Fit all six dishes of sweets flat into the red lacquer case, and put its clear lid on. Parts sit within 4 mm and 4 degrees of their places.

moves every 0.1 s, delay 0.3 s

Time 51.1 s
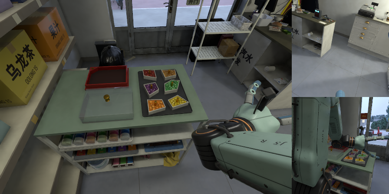C548 R591574305588507546542531415142t500418647i571541647m429541647e556505222

hold
B501501501
B503505503
B505509505
B508514508
B511518511
B514522513
B516526515
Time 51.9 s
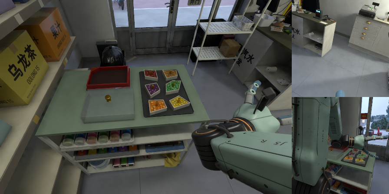C548 R591574305588507546542531415142t500418647i571541647m429541647e555505223

B517529517
B519532520
B520534521
B521535521
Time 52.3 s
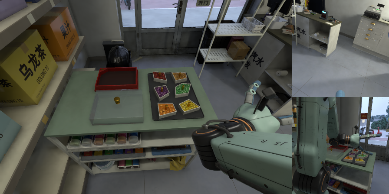C548 R591575305588507546542531415142t500418647i571541647m429541647e555505222

B521536521
B522537522
B522538523
B522537522
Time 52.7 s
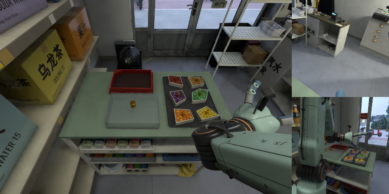C548 R591574305588507546542531415142t500418647i571541647m429541647e554505224

B521536522
B520533520
B519531519
B517529517
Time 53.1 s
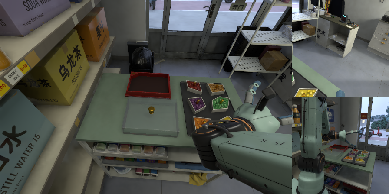C548 R591575305588507546542531415142t500418647i571541647m429541647e555505223

B515525515
B513522513
B511518511
B508514508
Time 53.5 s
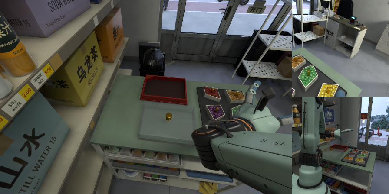C548 R591575305588507546542531415142t500418647i571541647m429541647e556505222

B505509505
B503504503
hold
hold
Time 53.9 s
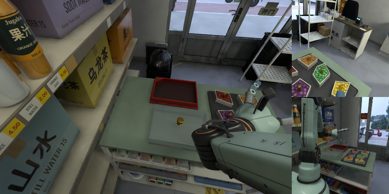C548 R591574305588507546542531415142t500418647i571541647m429541647e556505222

hold
hold
hold
hold
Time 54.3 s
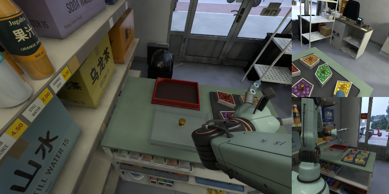C548 R591575305588507546542531415142t500418647i571541647m429541647e555505222

R500499500
R500495500e500495500
R500488500e500488500
R500481501e500482499
R500475501e501480495
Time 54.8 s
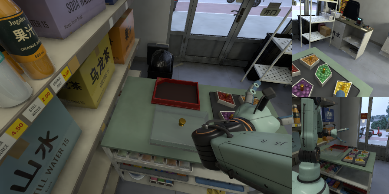C548 R591574305588507546542531415142t500418647i571541647m429541647e556505222

R500473500e501479494
R500475500e500479497
R500479501e499479502
R500478502501500500500e499478502
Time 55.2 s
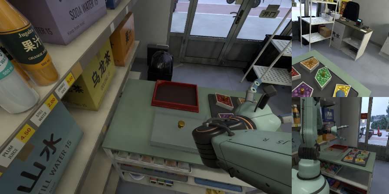C548 R591573306588507546542531415142t500418647i571541647m429541647e556505221

R501473503502500500500e499477500
R501470504502500499500e499477499
R501472504502500499500e499477502
R500481503502500500500e497479507
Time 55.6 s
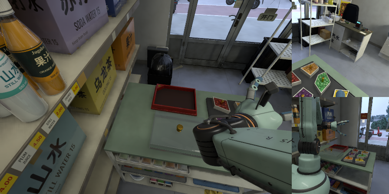C548 R591571307588507546542532415142t500418647i571541647m429541647e556505221

hold
hold
hold
hold
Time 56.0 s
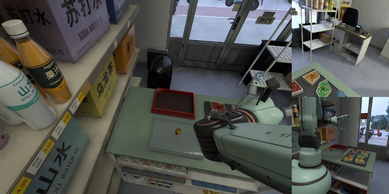C548 R591570309588505547542534416142t500418647i571541647m429541647e555505222

hold
R502500501501501501500
R504502498502503503500
R509505492506507507500
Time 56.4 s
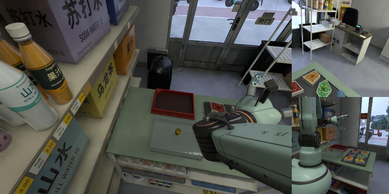C548 R591570309588505546542534416142t500418647i571541647m429541647e555505223

R515510487511512512500
R521515482517519518500
R523520477522524522500
R521522473526528523500
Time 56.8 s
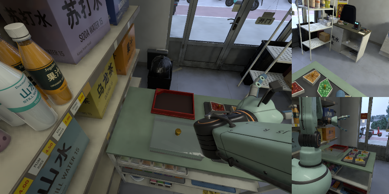C548 R594572306591509540533543416142t500418647i571541647m429541647e555505223

R517523472529531522500
R511523474530533520500
R506522477530534518500
R502521481530535517500
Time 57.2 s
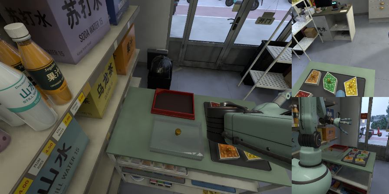C548 R603581297595528516491570430142t500418647i571541647m429541647e554505224

R499520484529535515500
R495518488529537513500
R493516492529538511500
R492514497528538510500
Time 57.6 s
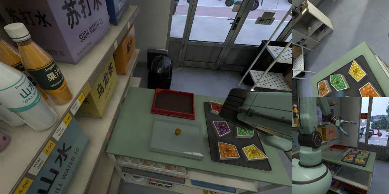C548 R606591286584554488445582484142t500418647i571541647m429541647e553505225

R491512500527539509500
R491510505526540508500
R491507509525540508500
R492504513524541508500
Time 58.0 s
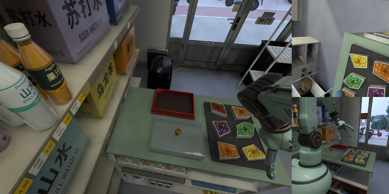C548 R602600282557578475445559560142t500418647i571541647m429541647e553505226

R494501516523541508500
R496499520522542508500
R498496523522542508500
R501492525521542508500
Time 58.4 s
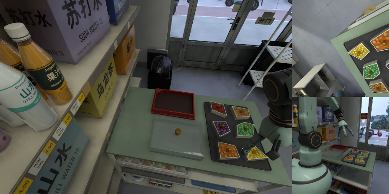C548 R598603286534592479485528595142t500418647i571541647m429541647e552505226

R504489526521543509500
R509485528521543510500
R512482528520542511500
R515479528520543512500
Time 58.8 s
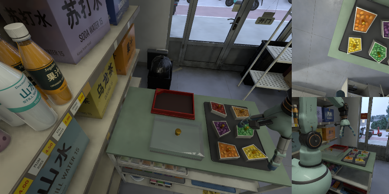C548 R597601296513599496546498589142t500418647i571541647m429541647e552505228

R519476528519542513500
R523472527520542514500
R526470525520541514500
R529468522520540515500
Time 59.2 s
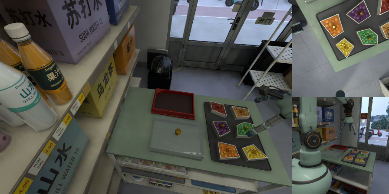C548 R601594309502597523591489539142t500418647i571541647m429541647e552505228

R528469518518535515500
R524474513515527513500
R519479509512519509500
R511487505507512505500
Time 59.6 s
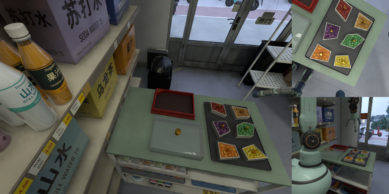C548 R615578322504585553595514471142t500418647i571541647m429541647e553505229

R504494502503505502500
hold
R501500500
R500500500500500500500
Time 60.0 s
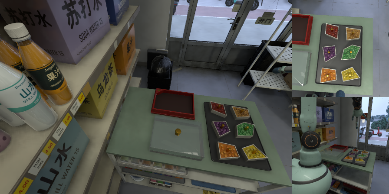C548 R621570326508577563581532451142t500418647i571541647m429541647e553505229

hold
Rt500506500i495497500m505497500
R500501500t500512500i490494500m510494500
R501502500t500511500i490494500m510494500
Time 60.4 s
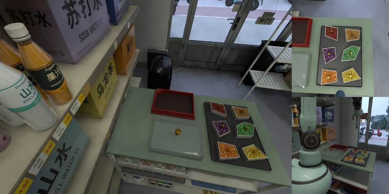C548 R622569326508577564581532451142t500418647i571541647m429541647e553505229

R502504502499500500500t500509499i491495499m509495499
R503507503497499500500t500506500i491495500m509495500
R505512505496499499500t500505500i490495500m510495500
R507518506495498499500t500506500i490494500m510494500
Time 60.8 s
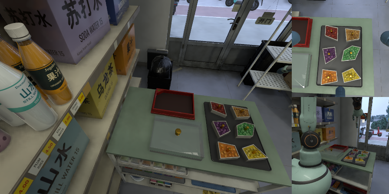C548 R622570326508577563581532451123t500430647i560535647m440535647e553505229

R507524508493498500500t500507500i490494500m510494500
R508529509492498500500t500508500i490494500m510494500
R509535509492497499500t500508500i490494500m510494500
R510539509493497499500t500508500i490494500m510494500
